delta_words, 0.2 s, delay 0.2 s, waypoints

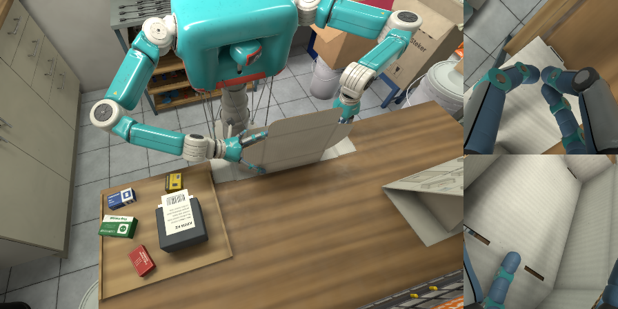R 59 639 410, 87 44 22, 25 0 -97, 126, tips 0 -84 117, 92 0 111, 0 79 120, -37 0 124. L 371 645 530, 16 98 7, 93 -18 31, 94, tips 0 10 123, 10 0 123, 0 -97 107, -10 0 123. Base. Camera 1488, -3 85 53, 100 4 0

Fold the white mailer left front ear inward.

R down 6 away 1 tipaway 0t500502502i500500500m500496502r490500498 L left 60 near 2 tipnear 4 ccw 2 tipright 1 open 1t500500500i500500500m500499499r500500500 B501500500
